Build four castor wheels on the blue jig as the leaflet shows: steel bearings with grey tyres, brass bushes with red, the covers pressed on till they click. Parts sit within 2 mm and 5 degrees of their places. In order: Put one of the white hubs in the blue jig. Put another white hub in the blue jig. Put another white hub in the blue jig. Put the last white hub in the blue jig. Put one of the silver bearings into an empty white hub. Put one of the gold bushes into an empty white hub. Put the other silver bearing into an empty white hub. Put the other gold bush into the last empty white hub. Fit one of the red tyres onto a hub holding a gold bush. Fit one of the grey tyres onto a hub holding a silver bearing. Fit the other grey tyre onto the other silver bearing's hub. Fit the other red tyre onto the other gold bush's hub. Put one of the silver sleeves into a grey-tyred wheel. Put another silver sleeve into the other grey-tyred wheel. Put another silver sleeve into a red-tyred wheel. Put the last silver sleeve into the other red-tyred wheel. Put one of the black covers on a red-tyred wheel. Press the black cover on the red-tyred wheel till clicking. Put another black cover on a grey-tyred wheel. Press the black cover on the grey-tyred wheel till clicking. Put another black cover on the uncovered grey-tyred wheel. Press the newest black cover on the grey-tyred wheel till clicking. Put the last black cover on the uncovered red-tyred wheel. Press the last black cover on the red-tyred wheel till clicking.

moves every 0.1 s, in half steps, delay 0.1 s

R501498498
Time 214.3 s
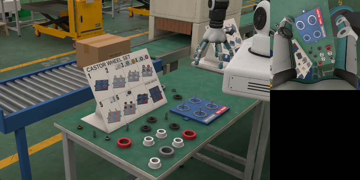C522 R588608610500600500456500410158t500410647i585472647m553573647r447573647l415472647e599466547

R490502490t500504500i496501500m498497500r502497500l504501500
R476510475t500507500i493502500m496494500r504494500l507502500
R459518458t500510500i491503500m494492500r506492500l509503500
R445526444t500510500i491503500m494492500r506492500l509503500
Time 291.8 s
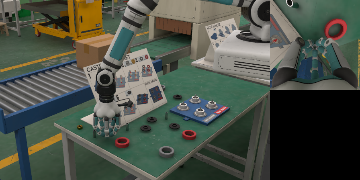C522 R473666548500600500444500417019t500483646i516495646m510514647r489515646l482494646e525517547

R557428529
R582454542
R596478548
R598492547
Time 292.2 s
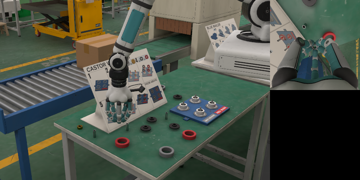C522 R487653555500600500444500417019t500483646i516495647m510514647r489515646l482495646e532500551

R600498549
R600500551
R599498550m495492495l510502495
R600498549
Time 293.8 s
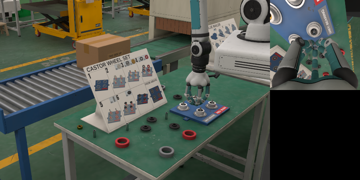C522 R573654597499600499444499417019t500483646i516495647m510514647r489515646l483494646e566489603

R528512513
hold
hold
hold
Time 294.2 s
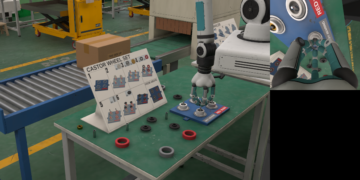C522 R578656599500600500444500417019t500483646i516495647m510514647r489515646l483494646e572492609

hold
hold
hold
R501500498
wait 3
R504504498t500505498i492502496m496494496r504494497l508501496
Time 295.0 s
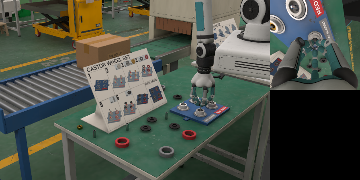C522 R578656599500600500444500417019t500483646i516495647m510514647r489515646l483494646e571492609

R504512498t500504498i494501497m497495497r503496497l507501497
R503520500t500503499i495501498m497496498r502497498l506500498
R501526498m498497499l505500498
R501522498t500503499i496501498r501498499l504500498
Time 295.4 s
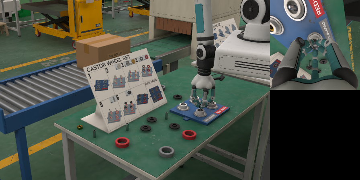C522 R578659599500600500444500417020t500482647i516495647m510514647r489515646l482494647e571495611

R500514500l504501498
Ri496501498
Rt500502498r501498499
R503500500l504501498
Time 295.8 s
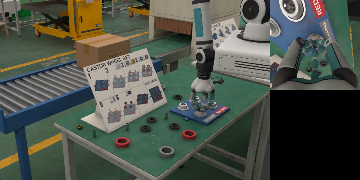C522 R578662599500600500444500417021t500482647i517495647m511514647r489515646l482494647e569499613

Rt500502499m499497499
Rt500499500i501500500m501501500r500501500l499500500
R501500498
Rt500499500m501500500
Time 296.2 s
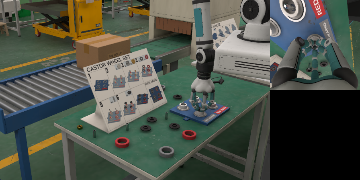C522 R578662599500600500444500417021t500481647i517495647m510515647r489515646l482494647e570499613

Rt500499500i501500500m501500500r499501500l499499500
Rt500499500
Rt500499500
Rt500499500l499500500
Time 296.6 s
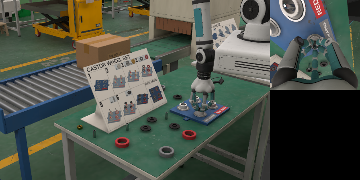C522 R578663599500600500444500417024t500480647i518494647m511515647r488517646l480493647e569499613

Rt500499500
Rt500499500r499501500
Rt500499500m500501500l499500500
Rt500499500
Rt500499500
Rt500499500
R501496498i503499499m503504500
R501476498t500497500i506498499m505507500r498503500l497499500
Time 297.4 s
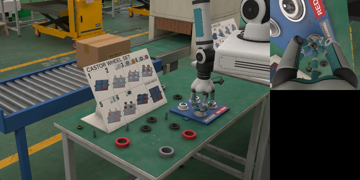C522 R578663599500600500444500417027t500477647i518494647m511515647r487518646l479493647e569499613

R493454496500502500500m504505500
R459454490500508500500
R426466480500514500500
R406480472500518500500
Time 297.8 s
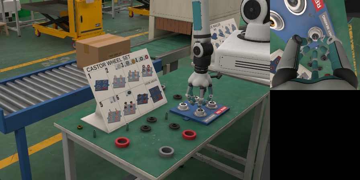C522 R571654598500600500441500420035t500474647i524492646m515521647r485520646l476492647e568491606

R402492468500520500500
R400498467499520502500
R403498464499520502500
R407498462500518500500
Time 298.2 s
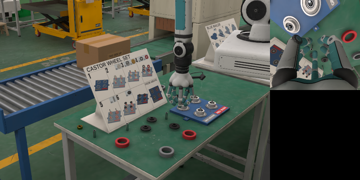C522 R549653590500600500429500429035t500474647i524492646m515521647r485521646l476492647e554488590

R407500459500518500500
R405500458500520500500
R405498455502520501500
R407498452500520503500
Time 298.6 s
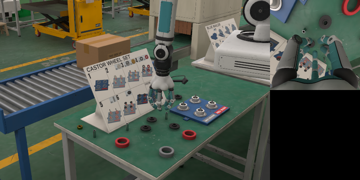C522 R527653581501600500420501441035t500474647i524492646m515521647r485521646l476492647e545490576

R411498450499520502500
R411498450499520502500
R410498449499520502500
R411498447499520502500
